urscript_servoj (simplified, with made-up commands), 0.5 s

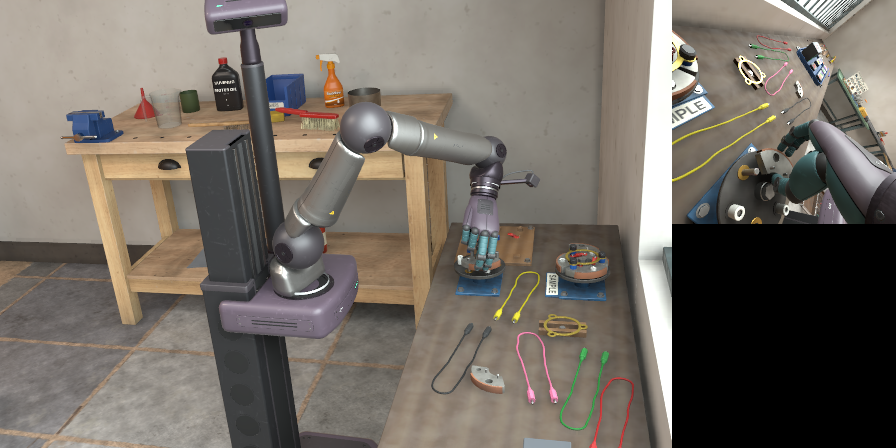R joints 17 36 59 96 -54 100 128, 454 74 77, -21 -4 -98, 20 -98 0, 33, tips 13 25 123, 24 72 125, 6 74 125, -10 43 56, -22 42 51. Torso joints 571. Base. Camera 662 -1427 829, -31 87 -39, 95 29 -10
servoj([0.2986, 0.6274, 1.0338, 1.6834, -0.9463, 1.7399, 2.2318])
rq_move(167)
set_thumb([0.013, 0.025, 0.123])
set_index([0.024, 0.072, 0.125])
set_middle([0.006, 0.074, 0.125])
set_ring([-0.010, 0.043, 0.056])
set_little([-0.022, 0.042, 0.051])
set_torso([0.571])
set_base([0.000, 0.000, 0.0000])

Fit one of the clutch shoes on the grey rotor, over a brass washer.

servoj([0.5360, 0.4754, 1.1665, 1.8003, -1.0232, 1.5766, 1.9294])
rq_move(119)
set_thumb([0.015, 0.011, 0.125])
set_index([0.024, 0.076, 0.125])
set_middle([0.006, 0.077, 0.125])
set_ring([-0.010, 0.041, 0.064])
set_little([-0.022, 0.039, 0.056])
set_base([0.000, 0.000, 0.0002])
